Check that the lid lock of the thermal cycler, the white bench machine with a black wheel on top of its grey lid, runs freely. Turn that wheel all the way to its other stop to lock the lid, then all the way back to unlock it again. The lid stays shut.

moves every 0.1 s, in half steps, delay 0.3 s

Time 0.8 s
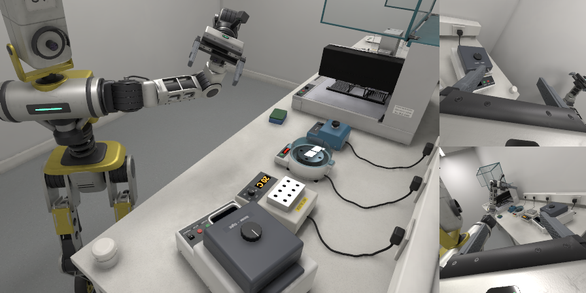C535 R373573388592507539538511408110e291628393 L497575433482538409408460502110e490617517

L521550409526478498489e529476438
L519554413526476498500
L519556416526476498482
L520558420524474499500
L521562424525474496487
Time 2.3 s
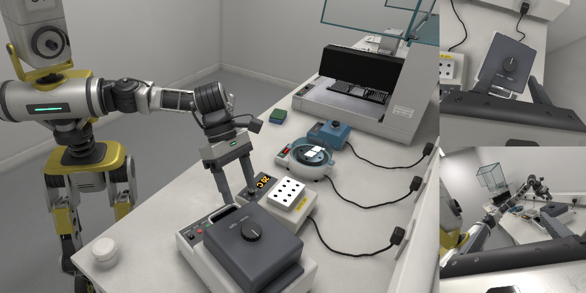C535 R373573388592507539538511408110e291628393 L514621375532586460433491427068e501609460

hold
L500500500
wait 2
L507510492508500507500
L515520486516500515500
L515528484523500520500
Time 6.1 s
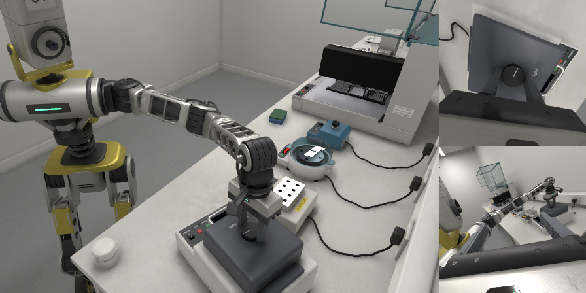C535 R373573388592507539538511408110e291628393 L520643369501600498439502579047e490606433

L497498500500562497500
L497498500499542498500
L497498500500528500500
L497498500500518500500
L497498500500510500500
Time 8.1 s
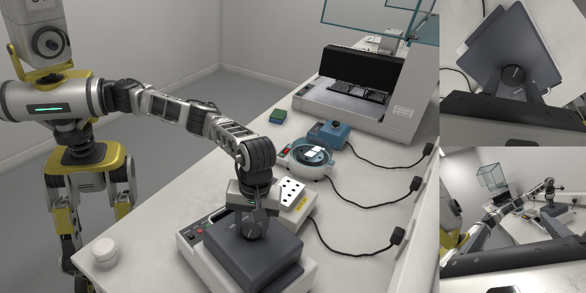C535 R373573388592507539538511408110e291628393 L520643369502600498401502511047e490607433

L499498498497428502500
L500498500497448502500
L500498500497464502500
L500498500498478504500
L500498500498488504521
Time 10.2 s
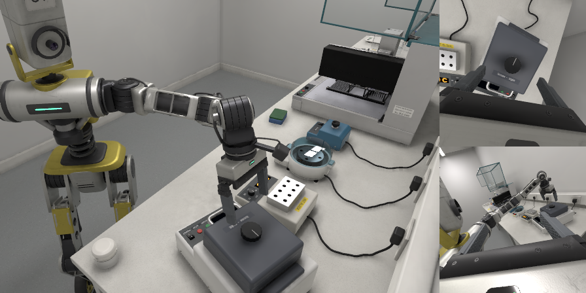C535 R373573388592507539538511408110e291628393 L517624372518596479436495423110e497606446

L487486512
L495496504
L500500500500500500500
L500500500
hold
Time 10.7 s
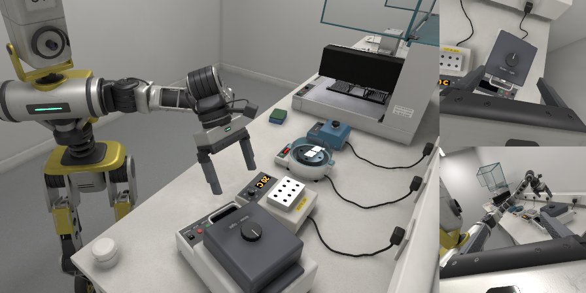C535 R373573388592507539538511408110e291628393 L511613380531588464435492425110e501606458

hold
hold
hold
hold
hold
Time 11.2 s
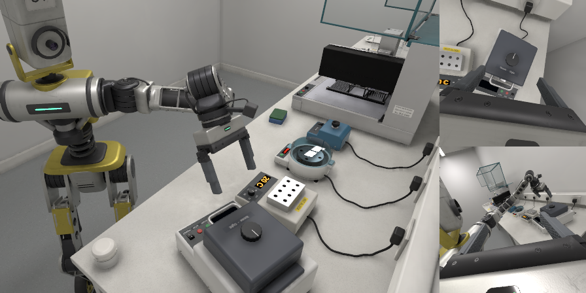C535 R373573388592507539538511408110e291628393 L511613380531588464435492425110e501606458

hold
hold
hold
hold
hold
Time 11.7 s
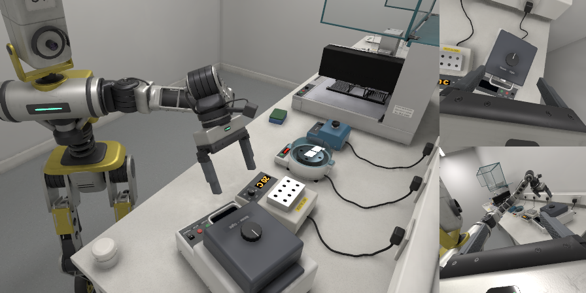C535 R373573388592507539538511408110e291628393 L511613380531588464435492425110e501606458

done
